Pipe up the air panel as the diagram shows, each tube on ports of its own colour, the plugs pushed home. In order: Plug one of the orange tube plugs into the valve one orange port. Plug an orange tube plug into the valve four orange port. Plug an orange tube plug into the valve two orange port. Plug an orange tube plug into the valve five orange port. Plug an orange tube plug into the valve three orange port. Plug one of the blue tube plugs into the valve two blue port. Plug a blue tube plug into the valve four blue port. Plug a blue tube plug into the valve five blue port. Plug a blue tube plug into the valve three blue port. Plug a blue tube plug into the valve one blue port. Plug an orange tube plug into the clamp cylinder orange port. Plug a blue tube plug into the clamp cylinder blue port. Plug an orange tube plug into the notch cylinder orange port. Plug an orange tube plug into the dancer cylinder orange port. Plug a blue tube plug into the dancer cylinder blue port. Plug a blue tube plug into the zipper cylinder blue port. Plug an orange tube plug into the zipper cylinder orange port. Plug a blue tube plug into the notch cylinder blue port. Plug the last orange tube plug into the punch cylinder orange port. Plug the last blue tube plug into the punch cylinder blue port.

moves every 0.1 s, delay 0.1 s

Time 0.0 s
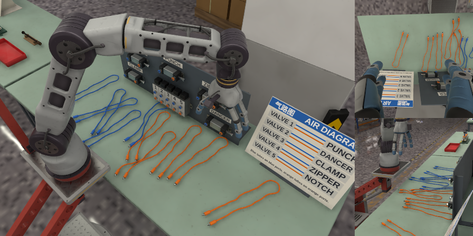C548 R532657394500600499425501566126t518426647i518574647m482574647r482426647e437591402

hold
B496500500
B485500500
B471500500
B458500500
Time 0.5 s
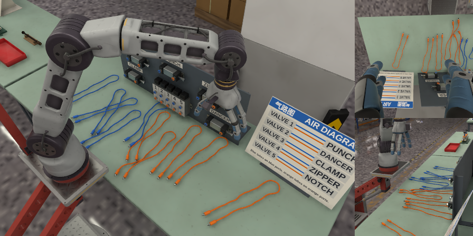C548 R529657391500600499425501566126t518426647i518574647m482574647r482426647e436591400

B448500500
B442500500
B441500500
B443500500
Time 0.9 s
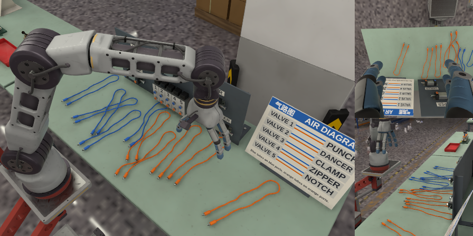C548 R514657373500600499425501566126t518426647i518574647m482574647r482426647e421591384

B449500500
B459500500
B472500500
B486500500
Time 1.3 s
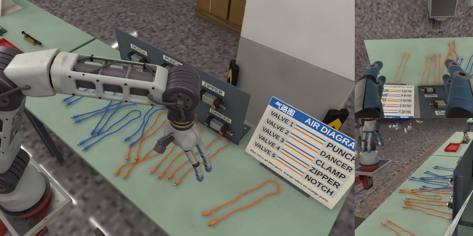C548 R500657357501600499425501566126t518426647i518574647m482574647r482426647e407591367

hold
hold
hold
hold
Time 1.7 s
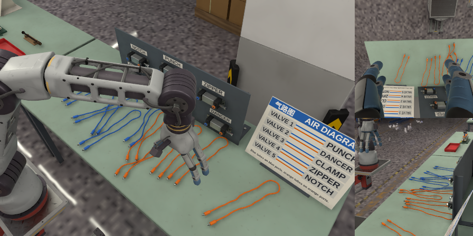C548 R499657356500600499425501566126t518426647i518574647m482574647r482426647e404591365

hold
R500501500
R501505501e501505502
R502513502e502512505
R502521502e502517507
R500525501e501518506
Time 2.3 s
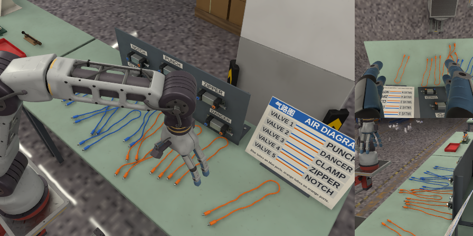C548 R499660357500600499425501566126t518426647i518574647m482574647r482426647e405594366

R500524500e501518506
R499522499e500518506
R499521499e500518505
R499520499e500518505
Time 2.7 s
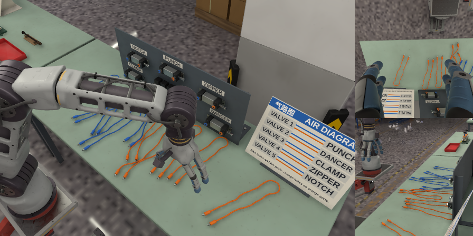C548 R499672357501600499425501566126t518426647i518574647m482574647r482426647e405604369

R499515499e500518505
R499507499e499512503
R499501499
hold
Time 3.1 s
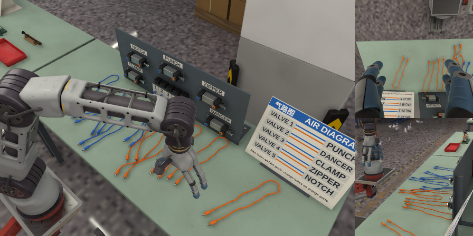C548 R499677357500600499425501566126t518426647i518574647m482574647r482426647e405609370

hold
hold
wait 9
Rt500501500i500499500m500499500r500501500
R500501501500501500500t500504500i500496500m500496500r500504500
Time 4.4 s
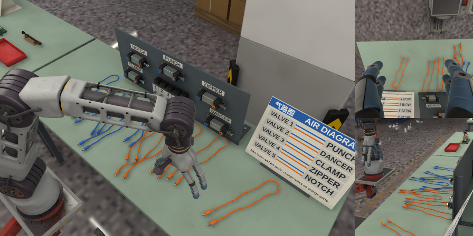C548 R499677356500600499425501566126t518426647i518574647m482574647r482426647e405609370

R498502502500502500500t500508500i500492500m500492500r500508500
R496504504500504500500t500510500i500490500m500490500r500510500
R493506508500507500500t500510500i500490500m500490500r500510500
R491509513500511500500t500508500i500490500m500490500r500510500
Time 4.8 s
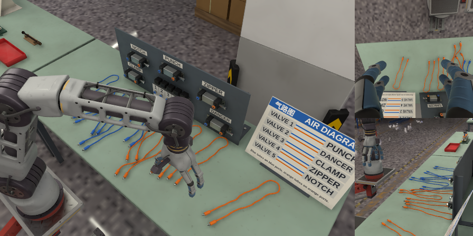C548 R497679358500600499429501571109t518437647i518563647m482563647r482437647e403608371

R487512517501515500500t500506500i500489500m500489500r500511500
R485516520501518499500t500505500i500489500m500489500r500511500
R482518523500520499500t500506500i500489500m500489500r500511500
R481518526500521500500t500507500i500489498m500489498r500511498
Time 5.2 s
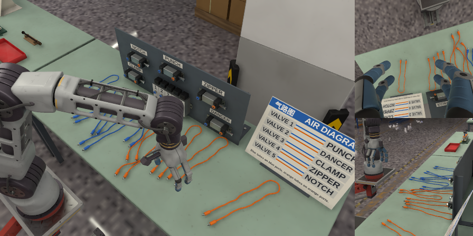C548 R492684366501600500447501585091t518444647i518551647m482551647r482449647e399606373

R480519527501523500500t500508500i500489493m500489493r500511493
R479520527501523499500t500508500i500489489m500489489r500511489
R479520527500523499500t500508497i500490486m500490486r500510486
R480520526500523500500t500509494i500490490m500490490r500510490
